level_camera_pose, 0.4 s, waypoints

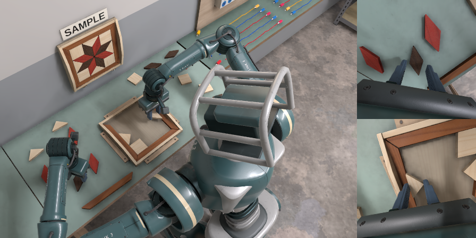R -32 1007 666, 0 100 0, -73 0 -68, 33. L -286 1009 401, 1 100 0, 95 -1 -31, 46. Base. Camera 1051, 5 84 54, 100 -6 0
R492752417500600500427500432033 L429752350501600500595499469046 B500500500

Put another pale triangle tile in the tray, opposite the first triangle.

R492754417500600500426500432025 L429756350
